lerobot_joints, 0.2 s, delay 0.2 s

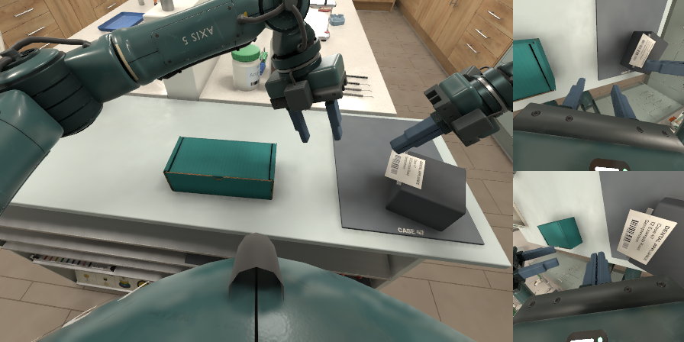R joints 51 71 -41 107 -68 82 -142, 419 -259 1050, 5 61 -79, -8 -78 -61, 1. L joints 87 7 -76 81 -80 82 -129, 430 -114 1069, -15 -41 -90, -36 -83 43, 48. Torso joints 426. Base. Head 0 50. Camera 106 0 1349, 64 0 -77, 0 -100 0
{"right_j1.pos": 51.0, "right_j2.pos": 70.6, "right_j3.pos": -40.7, "right_j4.pos": 107.4, "right_j5.pos": -67.5, "right_j6.pos": 82.3, "right_j7.pos": -142.0, "right_grip.pos": 1, "left_j1.pos": 87.1, "left_j2.pos": 6.7, "left_j3.pos": -75.8, "left_j4.pos": 81.4, "left_j5.pos": -80.2, "left_j6.pos": 82.4, "left_j7.pos": -128.9, "left_grip.pos": 44, "t1.pos": 425.5, "forward.pos": 0.0, "left.pos": 0.0, "turn_left.pos": 0.0, "pan.pos": 0.0, "tilt.pos": 49.9}

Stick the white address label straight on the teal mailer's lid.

{"right_j1.pos": 53.0, "right_j2.pos": 69.5, "right_j3.pos": -42.4, "right_j4.pos": 104.9, "right_j5.pos": -72.6, "right_j6.pos": 89.1, "right_j7.pos": -147.8, "right_grip.pos": 5, "left_j1.pos": 83.3, "left_j2.pos": -6.4, "left_j3.pos": -74.7, "left_j4.pos": 63.7, "left_j5.pos": -77.4, "left_j6.pos": 80.5, "left_j7.pos": -142.0, "left_grip.pos": 44, "t1.pos": 425.6, "forward.pos": 0.0, "left.pos": 0.2, "turn_left.pos": 0.0, "pan.pos": 0.0, "tilt.pos": 49.9}
